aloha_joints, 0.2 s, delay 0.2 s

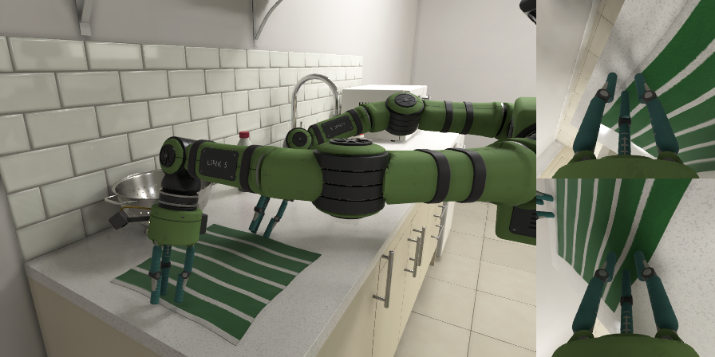R joints 98 -13 -122 42 -30 44 -18, 578 210 30, 10 63 -77, 80 -52 -32, 31. L joints 93 47 -96 52 77 -89 -115, 577 488 27, 0 30 -95, 87 -48 -15, 31. Torso joints 695. Camera 151 819 383, 52 -80 -30, -84 -54 -2
[1.623, 0.819, -1.680, 0.904, 1.340, -1.562, -2.006, 0.30, 1.705, -0.228, -2.121, 0.733, -0.523, 0.765, -0.319, 0.31, 0.695]

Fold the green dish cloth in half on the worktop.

[1.601, 0.819, -1.678, 0.905, 1.338, -1.543, -1.999, 0.30, 1.681, -0.233, -2.124, 0.724, -0.529, 0.753, -0.328, 0.31, 0.695]
